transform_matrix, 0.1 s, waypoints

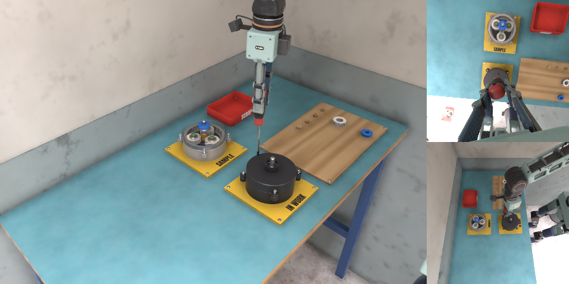R 546 86 1121, 0 0 -100, 36 -93 0, 32. Base. Camera 83 720 1583, 56 -57 -60, -72 -70 -1
matrix: 0.931 0.364 0.004 0.546 0.364 -0.931 -0.002 0.086 0.003 0.003 -1.000 1.121; gripper: 0.032
base: 0.000 0.000 0.000

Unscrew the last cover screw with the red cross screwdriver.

matrix: 0.995 -0.099 0.002 0.546 -0.099 -0.995 0.006 0.098 0.002 -0.006 -1.000 1.121; gripper: 0.000
